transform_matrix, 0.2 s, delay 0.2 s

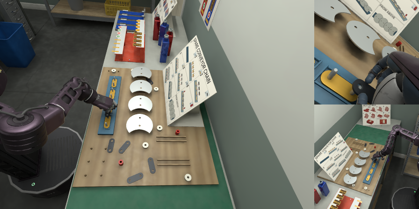R 511 -149 874, 6 5 -100, 95 -31 4, 11, tips 14 23 91, 15 55 93, 5 38 53, -8 36 47, -18 35 43. Base. Camera 524 -642 1527, 27 56 -78, 94 -32 11
matrix: 0.309 0.949 0.059 0.511 0.949 -0.312 0.049 -0.149 0.064 0.041 -0.997 0.874; gripper: 0.011; thumb: 0.014 0.023 0.091; index: 0.015 0.055 0.093; middle: 0.005 0.038 0.053; ring: -0.008 0.036 0.047; little: -0.018 0.035 0.043
base: 0.000 0.000 0.000

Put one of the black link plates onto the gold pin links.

matrix: 0.309 0.949 0.059 0.511 0.949 -0.312 0.049 -0.149 0.065 0.040 -0.997 0.854; gripper: 0.000; thumb: 0.015 0.029 0.087; index: 0.017 0.046 0.088; ring: -0.008 0.035 0.047
base: 0.000 0.000 -0.001
